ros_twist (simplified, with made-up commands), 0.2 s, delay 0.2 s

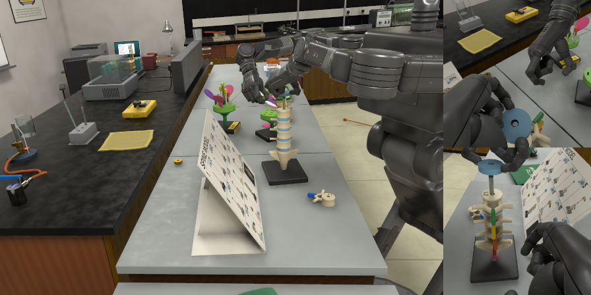R 226 -439 230, -36 36 -86, 71 71 0, 31, tips 16 15 107, 16 79 108, 6 44 74, -10 40 66, -22 39 59. L 249 -285 299, -39 -32 -87, -64 77 0, 23, tips 17 -21 106, 17 -73 107, 6 -45 63, -10 -42 56, -22 -42 51. Base. Camera 914 698 638, -36 -84 -40, -90 42 -7

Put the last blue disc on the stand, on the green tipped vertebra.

right_twist: {linear: {x: 0.000, y: 0.000, z: 0.000}, angular: {x: 0.00, y: 0.00, z: 0.00}}
right_gripper: {position: 0.032}
right_thumb: {thumb_x: 0.000, thumb_y: 0.000, thumb_z: 0.000}
right_index: {index_x: 0.000, index_y: 0.000, index_z: 0.000}
right_middle: {middle_x: 0.000, middle_y: 0.000, middle_z: 0.000}
right_ring: {ring_x: 0.000, ring_y: 0.000, ring_z: 0.000}
right_little: {little_x: 0.000, little_y: 0.000, little_z: 0.000}
left_twist: {linear: {x: -0.001, y: -0.002, z: -0.033}, angular: {x: 0.00, y: 0.00, z: 0.00}}
left_gripper: {position: 0.008}
left_thumb: {thumb_x: 0.000, thumb_y: 0.000, thumb_z: 0.000}
left_index: {index_x: 0.000, index_y: 0.000, index_z: 0.000}
left_middle: {middle_x: 0.000, middle_y: 0.000, middle_z: 0.000}
left_ring: {ring_x: 0.000, ring_y: 0.000, ring_z: 0.000}
left_little: {little_x: 0.000, little_y: 0.000, little_z: 0.000}
cmd_vel: {linear: {x: 0.000, y: 0.000}, angular: {z: 0.00}}
